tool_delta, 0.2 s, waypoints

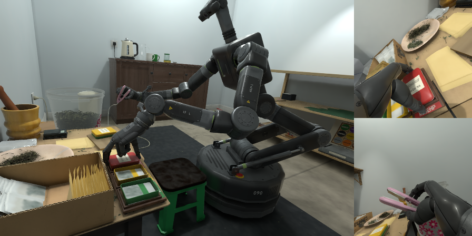R -327 218 1183, -18 19 -96, -79 -61 3, 35, tips 12 21 124, 24 71 125, 7 70 125, -10 41 61, -22 40 56. L -164 338 604, -2 100 -2, 87 2 49, 96, tips 15 10 124, 24 -101 125, 7 -100 126, -10 -43 57, -22 -42 51. Base. Camera 379, 2 28 96, 100 -8 0

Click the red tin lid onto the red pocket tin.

R500500500499500500485t501505499i499498500m500499500r500500501l500500500 L499501512500500500485t502454501i499524503m499521499r500499499l500500500 B500500500
